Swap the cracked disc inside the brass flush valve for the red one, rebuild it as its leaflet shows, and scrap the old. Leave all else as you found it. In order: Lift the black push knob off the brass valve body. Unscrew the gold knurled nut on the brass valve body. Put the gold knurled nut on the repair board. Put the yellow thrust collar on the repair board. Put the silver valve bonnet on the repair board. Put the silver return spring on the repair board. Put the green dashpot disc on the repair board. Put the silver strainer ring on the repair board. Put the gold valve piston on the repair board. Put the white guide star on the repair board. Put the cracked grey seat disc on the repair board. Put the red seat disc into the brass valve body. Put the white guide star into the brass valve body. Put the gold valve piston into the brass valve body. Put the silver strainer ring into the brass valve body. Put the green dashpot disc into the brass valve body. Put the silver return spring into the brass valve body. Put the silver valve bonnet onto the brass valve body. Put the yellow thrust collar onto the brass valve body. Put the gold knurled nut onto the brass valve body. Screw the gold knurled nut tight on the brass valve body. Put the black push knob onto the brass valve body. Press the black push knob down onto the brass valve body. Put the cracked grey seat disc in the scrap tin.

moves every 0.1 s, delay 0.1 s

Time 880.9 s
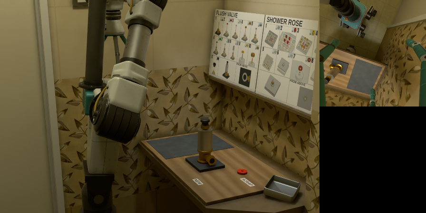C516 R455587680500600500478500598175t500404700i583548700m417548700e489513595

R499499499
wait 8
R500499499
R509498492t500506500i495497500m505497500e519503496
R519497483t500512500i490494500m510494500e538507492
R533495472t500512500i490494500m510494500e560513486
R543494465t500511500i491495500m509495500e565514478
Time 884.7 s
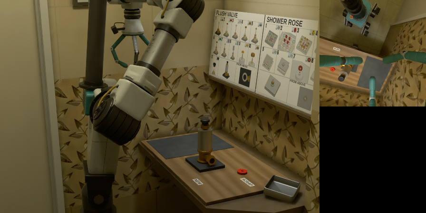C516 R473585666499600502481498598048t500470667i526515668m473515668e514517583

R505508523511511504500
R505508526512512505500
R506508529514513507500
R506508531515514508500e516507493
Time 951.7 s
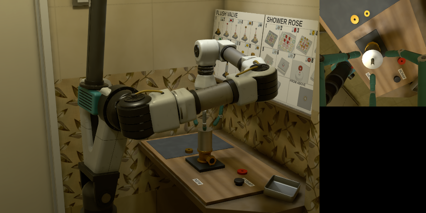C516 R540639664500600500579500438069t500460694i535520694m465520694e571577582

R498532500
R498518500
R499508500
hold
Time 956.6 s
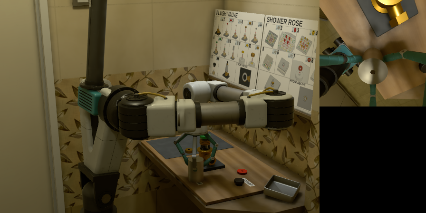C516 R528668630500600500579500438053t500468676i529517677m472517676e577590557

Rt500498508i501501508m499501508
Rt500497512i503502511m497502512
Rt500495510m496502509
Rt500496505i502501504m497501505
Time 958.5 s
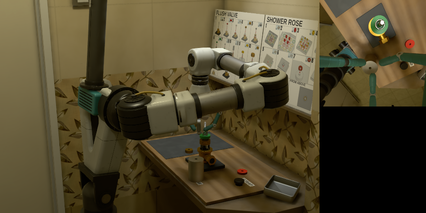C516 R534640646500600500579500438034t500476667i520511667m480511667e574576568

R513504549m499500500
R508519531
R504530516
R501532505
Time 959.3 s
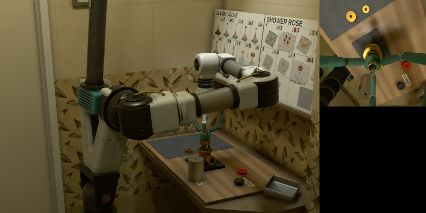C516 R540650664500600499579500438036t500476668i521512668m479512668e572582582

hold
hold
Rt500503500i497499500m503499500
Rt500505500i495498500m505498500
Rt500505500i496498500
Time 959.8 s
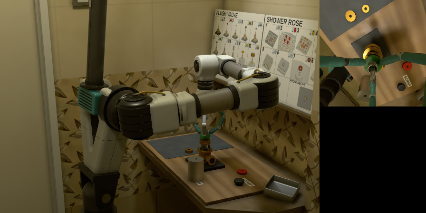C516 R540651664500600500579500438033t500477668i520512668m480511668e572582582

Rt500505500i496497500m504497500
Rt500505500i496497500m504497500
Rt500505500i496497500m504497500
Rt500505500i496498500m504498500
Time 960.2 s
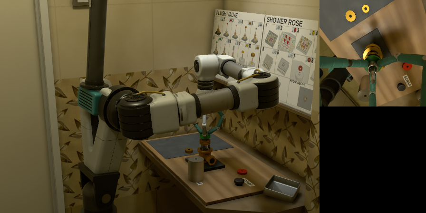C516 R540651664500600500579500438020t500484668i514508668m486508668e572582582

Rt500501499i498499499m502499499
Rt500503497i495497497m505497497
Rt500505496i492495495m508496495
R499498500t500506496
R499491500m507496496e500493497
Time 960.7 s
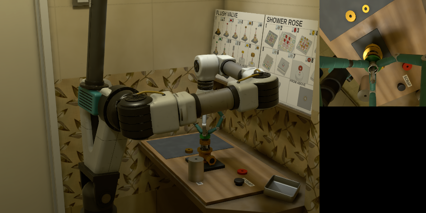C516 R540651664500600500579500438018t500486667i514508667m487507667e572582582

R499482500
R499470501t500505498
R498461501
R498457501
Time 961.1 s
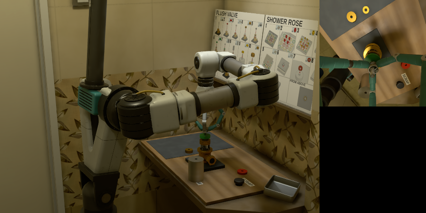C516 R540646664500600500579500438017t500486666i513507667m487507667e572579582

R497460501
R493473504
R487489508
R478510514
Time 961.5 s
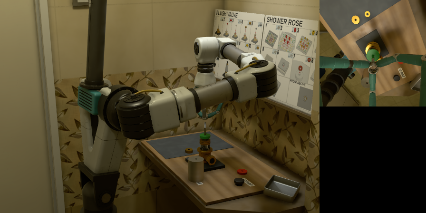C516 R539634664500600500579500438017t500486666i513507667m487507667e570572582

R471526520
R464539524
R462546526
R461550526
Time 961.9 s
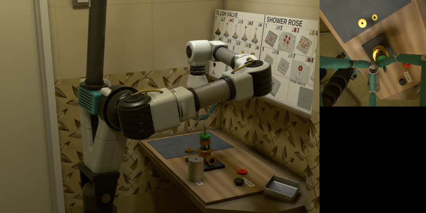C516 R533638669500600500579500438017t500486666i513507667m487507667e568575590

R462552525
R463553524t500504499i492496495m508497496
R464554523
R466553522
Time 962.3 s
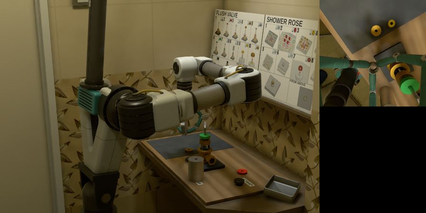C516 R519657679500600499579499438017t500486667i513507667m487507667e563584603

R470551519
R479542514
R487533508
R493521504
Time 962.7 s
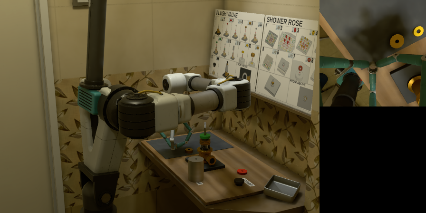C516 R511673686500600499579499438017t500486667i513507667m487507667e557593612

R497514501
R499507500501500500500
R499504500t500504498i494498497m506497497
Rt500501499i498499499m502499499
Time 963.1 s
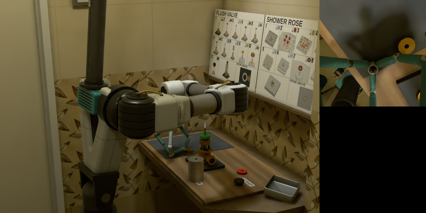C516 R509681687500600500579500438017t500486667i513507667m487507667e556596613

Rt500499500i501500500m499500500
Rt500498500i501500500m499501500
Rt500498500i502501500m499501500
Rt500498500i502501500m498501500
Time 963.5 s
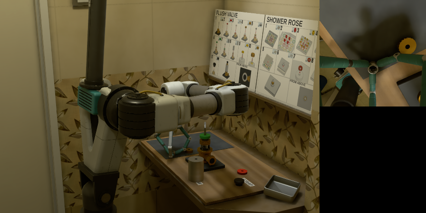C516 R509681687500600500579500438020t500484667i515508667m486508667e556597613

Rt500495500i505503500m495503500
Rt500493500i505503500m494504500
hold
hold
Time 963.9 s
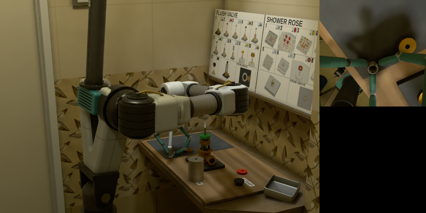C516 R509681687500600500579500438031t500479667i519511667m481511667e556597613

Ri501501500
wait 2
R499492500
R499484500t500497500i502501500m497501500
R502470498t500494500i505503500m495503500
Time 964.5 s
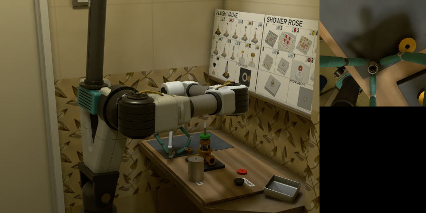C516 R509681687500600500579500438036t500476667i521512667m479512667e556597613

R507459495
R517452488
R526451481
R534454476
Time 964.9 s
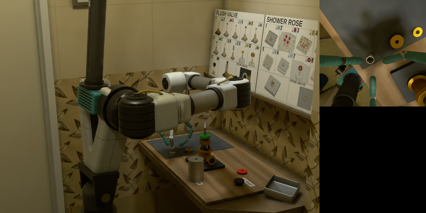C516 R511669686500600500579500438047t500470667i526515667m474515668e558590610

R538457473
R541461470
R543464470e521481457
R543469470
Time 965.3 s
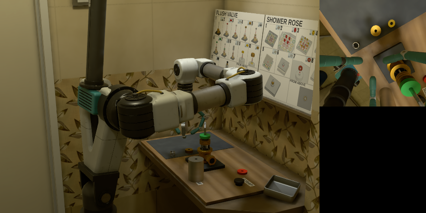C516 R521656678500600501579500438048t500470667i526515667m474515668e566583598

R540474472
R531483477
R522492484
R512506491
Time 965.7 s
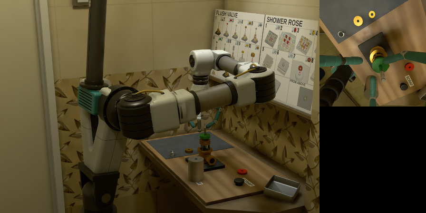C516 R536646666500600501579501438048t500470667i526515667m474515668e571578584

R505517497
R500523499
R499521501
R498514500
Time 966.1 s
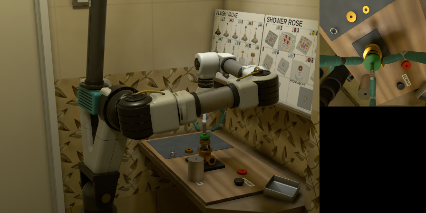C516 R540650664500600500579500438048t500470667i526515667m474515668e572581581

hold
R498502500
hold
hold
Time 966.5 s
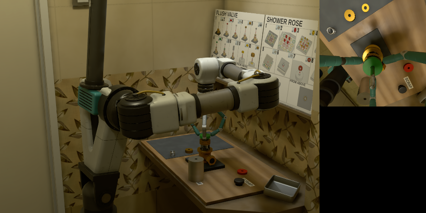C516 R540654664500600500579500438048t500470667i526515667m474515668e572583581

hold
Rt500503500i498499500m502498500
Rt500505500i496497500m504497500
Rt500505500m504497500
Rt500505500i496498500m504498500
Rt500505500i495498500m504498500
